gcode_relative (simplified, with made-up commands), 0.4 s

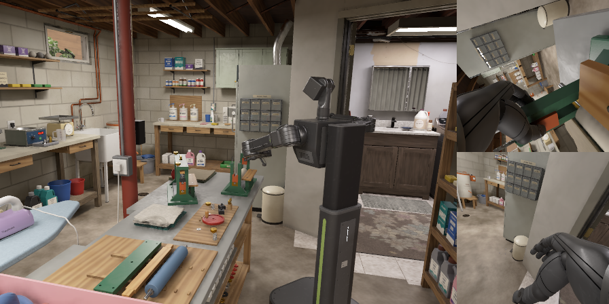R 574 -505 311, 36 30 -88, 74 -67 7, 64, tips 13 1 104, 18 77 106, 3 78 106, -10 78 102, -23 77 91. L 689 33 159, 67 62 -41, -68 74 2, 23, tips 13 -20 104, 18 -56 106, 4 -55 104, -10 -52 102, -23 -52 92. Base. Camera -1109 1301 667, 83 -52 -20, -52 -85 2

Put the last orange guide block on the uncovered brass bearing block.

T1 G91 G1 X0.0 Y0.0 Z0.0 A0.0 B0.0 C0.0 S63.8
T2 G91 G1 X0.1 Y0.2 Z-30.3 A0.0 B0.0 C0.0 S7.8
T2 M100 (ring) 0.0 1.8 0.0
